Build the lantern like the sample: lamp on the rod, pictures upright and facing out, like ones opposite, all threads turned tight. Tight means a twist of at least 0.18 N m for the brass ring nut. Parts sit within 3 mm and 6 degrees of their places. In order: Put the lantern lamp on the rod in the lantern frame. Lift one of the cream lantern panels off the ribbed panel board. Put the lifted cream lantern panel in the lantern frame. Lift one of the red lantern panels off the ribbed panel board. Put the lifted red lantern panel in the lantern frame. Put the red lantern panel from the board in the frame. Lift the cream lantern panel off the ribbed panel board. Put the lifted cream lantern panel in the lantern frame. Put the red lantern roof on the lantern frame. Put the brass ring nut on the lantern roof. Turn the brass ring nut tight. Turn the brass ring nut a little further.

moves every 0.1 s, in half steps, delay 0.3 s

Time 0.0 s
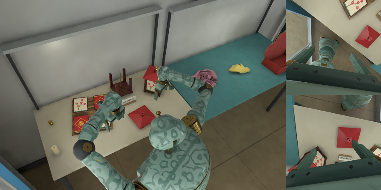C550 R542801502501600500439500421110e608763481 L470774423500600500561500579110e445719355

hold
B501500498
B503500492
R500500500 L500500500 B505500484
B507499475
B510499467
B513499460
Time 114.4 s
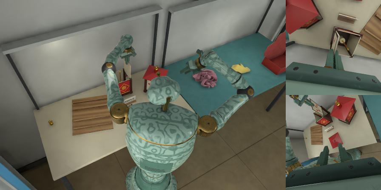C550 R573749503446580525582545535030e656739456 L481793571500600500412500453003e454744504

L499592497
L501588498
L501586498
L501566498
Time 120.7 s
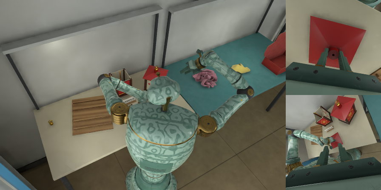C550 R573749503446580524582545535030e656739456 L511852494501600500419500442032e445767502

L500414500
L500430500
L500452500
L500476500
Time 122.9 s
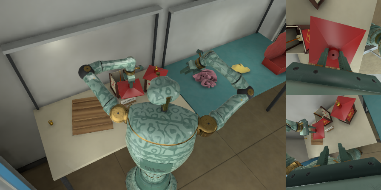C550 R572749503446580524582545535030e656739456 L487795519500600500531499405032e425730482

hold
hold
L501496498
hold
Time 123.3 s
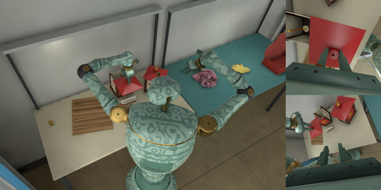C550 R573749503446580524582545535030e656739456 L483790522500600500547500412032e424728480

L497498507
L492502520
L481504542
L471504564
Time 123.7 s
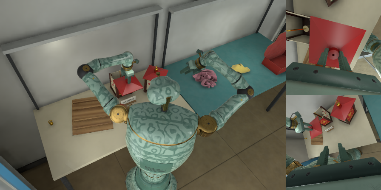C550 R573749503446580524582545535030e656739456 L483790523500600500547500412032e424728481

L465504579
L464506582
L464506582500502500500
L463506584e536510534
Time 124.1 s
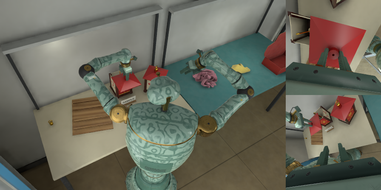C550 R572749503446580525582545535030e656739456 L478791535500600500547499412032e427731484

L463506584e539512536
L464506582e539532542
L469510569
L477514549
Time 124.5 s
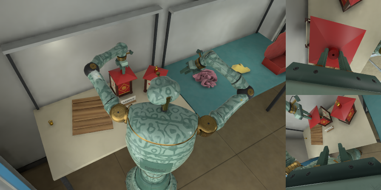C550 R572749503446580525582545535030e656739456 L472792551501600499546498411032e431733489

L489516528
L496518509
L500518500
L501514498
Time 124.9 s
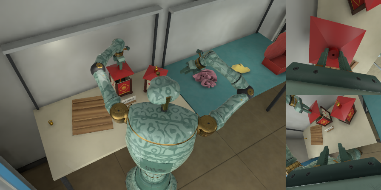C550 R572749503446580524582545535030e656739456 L466796565501600499546499411032e440740497

L500514500
L500510500
hold
hold
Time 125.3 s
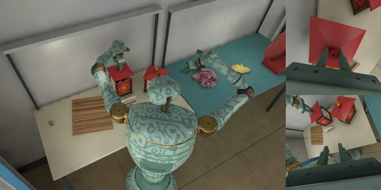C550 R573749503446580525582545535030e656739456 L466799565501600500546499411032e440741497

hold
L498506499
L498518499
L500532500
L500540500
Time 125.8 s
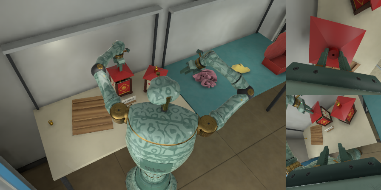C550 R573749503446580524582545535030e656739456 L466800565501600500546499411032e439742498

L500536500
L500528500
L498532499
L498536499497500501500
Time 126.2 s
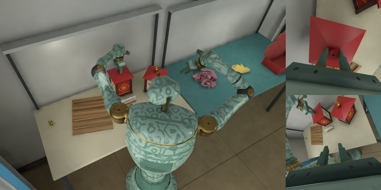C550 R573749503446580524582545535030e656739456 L466807565501600500546499411032e439745498

L500512500
L502504496
hold
L501506498
